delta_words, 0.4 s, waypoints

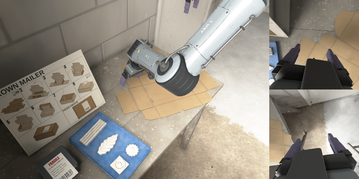R 382 627 1295, 0 100 0, 69 0 72, 94. L -3 742 752, -26 95 20, 76 7 65, 94. Base. Camera 1630, 2 74 67, 100 -3 0

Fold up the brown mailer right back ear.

R left 9 down 2 near 5 tipaway 3 tipright 1 L right 39 down 15 near 159 tipnear 10 ccw 7 tipright 16 B500500500
